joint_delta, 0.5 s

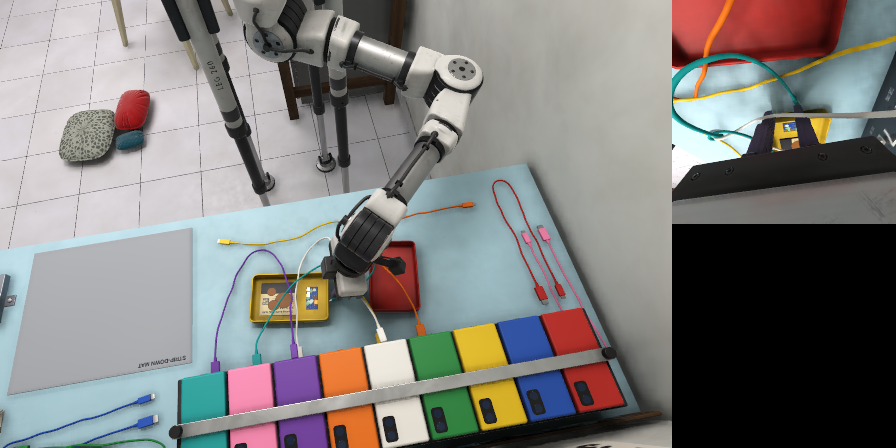R joints -57 81 90 111 -92 -83 47, 694 -48 32, -4 -26 -97, 98 -19 1, 28. Torso joints 608. Base. Camera 929 -93 795, -43 11 -90, 33 94 -5

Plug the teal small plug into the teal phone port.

R510494503478505500517500 B500500500
